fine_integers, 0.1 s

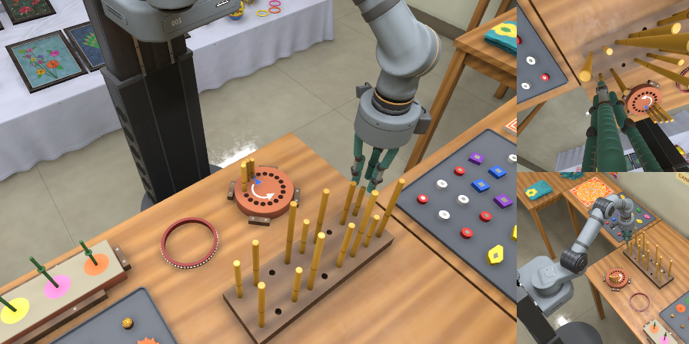R 652 68 151, 0 0 -100, 26 -97 0, 24. Base. Camera 879 -428 752, -49 44 -75, 67 74 -1
65175,6850,15132,31139,4065,-76,2381,0,0,0

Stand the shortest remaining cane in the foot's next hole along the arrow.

65317,6857,13332,31129,4063,117,2385,3,4,0
